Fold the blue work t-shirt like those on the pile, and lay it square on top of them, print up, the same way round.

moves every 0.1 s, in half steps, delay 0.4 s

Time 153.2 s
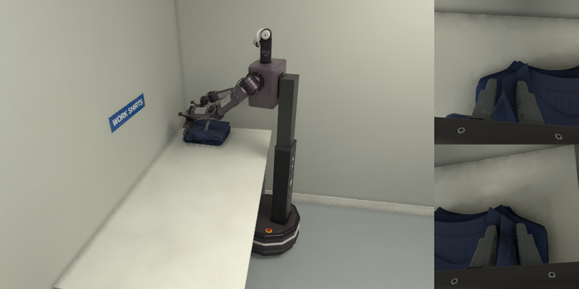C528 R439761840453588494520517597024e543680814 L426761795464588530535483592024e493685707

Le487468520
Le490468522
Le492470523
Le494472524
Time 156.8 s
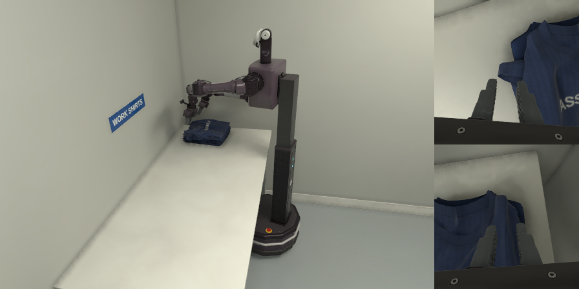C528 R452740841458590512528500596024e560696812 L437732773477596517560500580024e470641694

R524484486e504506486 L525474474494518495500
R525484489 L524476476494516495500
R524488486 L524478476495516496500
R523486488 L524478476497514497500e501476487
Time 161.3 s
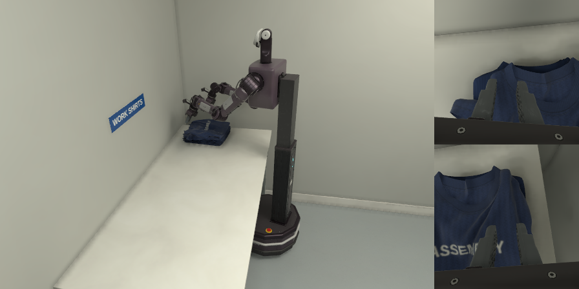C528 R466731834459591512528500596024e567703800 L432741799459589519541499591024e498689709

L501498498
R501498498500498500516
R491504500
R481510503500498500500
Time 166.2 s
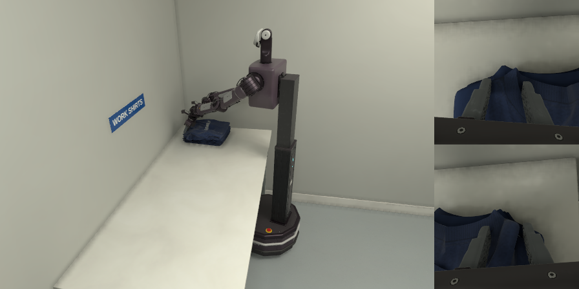C528 R438762841446584493512516598040e543681815 L426763803457588518539500592038e500678725

R503502497 L507504490
R504500495
hold
hold
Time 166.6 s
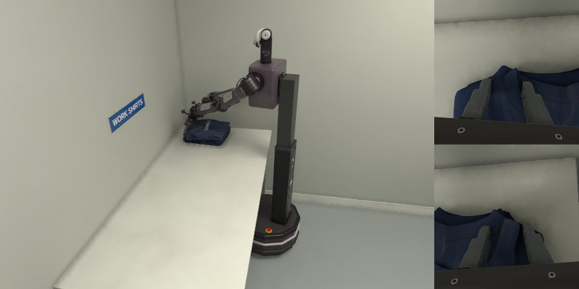C528 R438762841446584493512516598040e544681815 L426763803457588518539500592038e500678725

hold
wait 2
R506496496500500500497 L506502492500500500497
R506496496500500500508
hold
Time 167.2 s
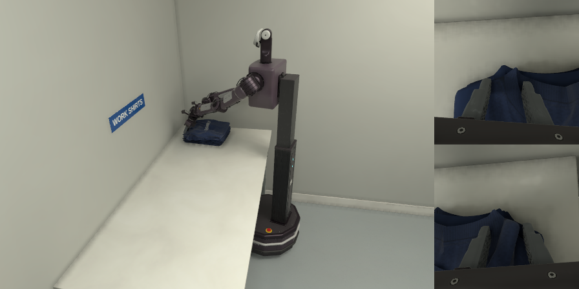C528 R438763841447584493512516598040e543681815 L426763803456588518539500592038e500679725

R504496495500500500508
R503496497500500500508 L504502491499500497497
hold
L505502489500500500497
R504496495500502500497 L505502489
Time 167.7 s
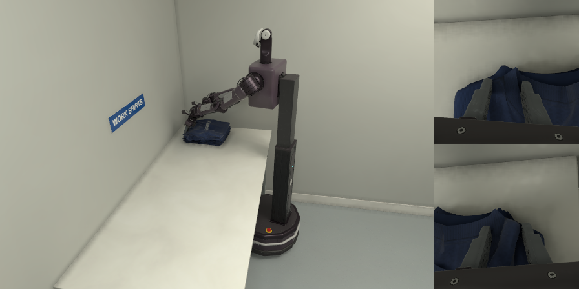C528 R438763841446584493512516598038e543681815 L426763803456588519539500592036e500679725

L505502489498500499497
R506496496500500500497
L504504491498500499497
R506496496500500500497
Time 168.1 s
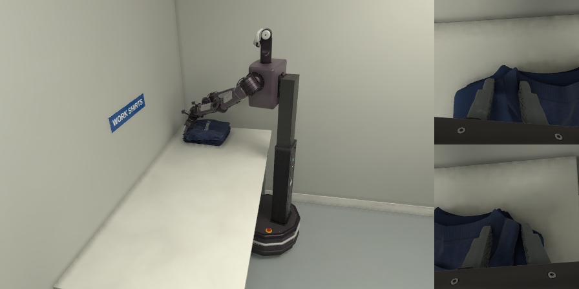C528 R438763842447584493512516598033e543680815 L426763803456588519539500592030e500679725

L505504489500500500497
R503498497500500500497 L505504489
L506504487498500499497
R504496495500500500497
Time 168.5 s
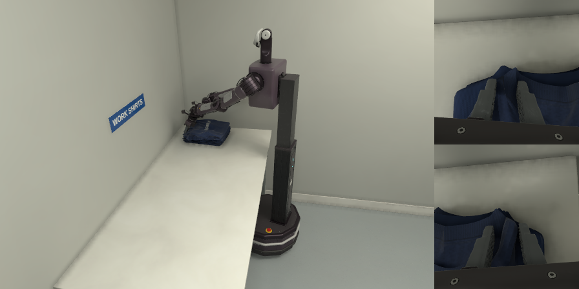C528 R438763841446584493512516598027e543680815 L426763803456588518539500592025e500679725

L505504489499500497497
R504496495502500501497
L505504489498498499497
R503496497500500500497
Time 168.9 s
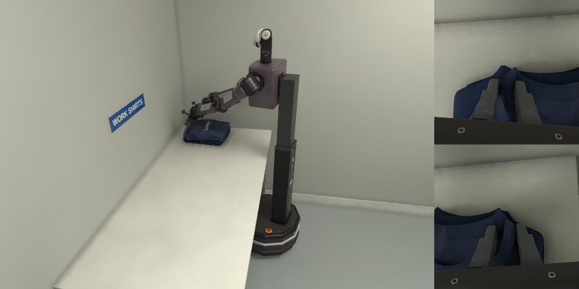C528 R438763842447584493512517598021e543680815 L426763803456588519539500592020e500679725

L505504489500500500497
R504498495500500500497
L506504487498500499497
R506498496500500500497
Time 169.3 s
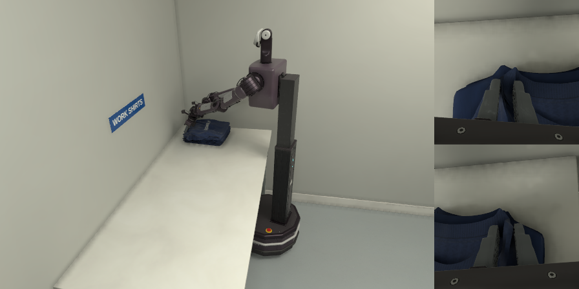C528 R438763841446584493512516598016e543681815 L426763803457588518539500592015e500679725

L505504489498500499497
R505498498501500498497
L505504489498500499497
hold
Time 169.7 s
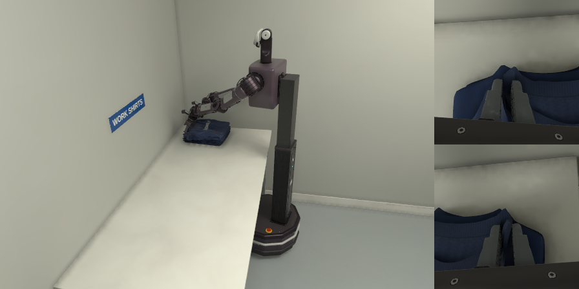C528 R438763841446584492512517598011e543680815 L426763803456588519539500592011e500680724

hold
hold
hold
L504504491499498497508
